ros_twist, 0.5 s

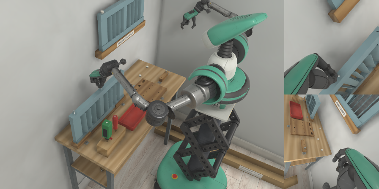R 401 -479 317, 0 -1 -100, 70 71 0, 41, tips 16 9 116, 15 85 118, 6 43 74, -9 40 66, -21 39 59. L 557 366 290, 0 3 -100, -97 26 1, 0, tips 15 -42 125, 23 -47 125, 6 -50 125, -9 -41 62, -21 -40 56. Base. Camera -174 1272 1291, 34 -65 -68, -86 -50 6

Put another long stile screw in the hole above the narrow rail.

right_twist: {linear: {x: 0.000, y: 0.000, z: 0.000}, angular: {x: 0.00, y: 0.00, z: 0.00}}
right_gripper: {position: 0.040}
right_thumb: {thumb_x: 0.000, thumb_y: 0.000, thumb_z: 0.000}
right_index: {index_x: 0.000, index_y: 0.000, index_z: 0.000}
right_middle: {middle_x: 0.000, middle_y: 0.000, middle_z: 0.000}
right_ring: {ring_x: 0.000, ring_y: 0.000, ring_z: 0.000}
right_little: {little_x: 0.000, little_y: 0.000, little_z: 0.000}
left_twist: {linear: {x: -0.001, y: -0.003, z: -0.001}, angular: {x: 0.37, y: 0.03, z: 0.01}}
left_gripper: {position: 0.000}
left_thumb: {thumb_x: 0.000, thumb_y: 0.000, thumb_z: 0.000}
left_index: {index_x: 0.000, index_y: 0.000, index_z: 0.000}
left_middle: {middle_x: 0.000, middle_y: 0.000, middle_z: 0.000}
left_ring: {ring_x: 0.000, ring_y: 0.000, ring_z: 0.000}
left_little: {little_x: 0.000, little_y: 0.000, little_z: 0.000}
cmd_vel: {linear: {x: 0.000, y: 0.000}, angular: {z: 0.000}}
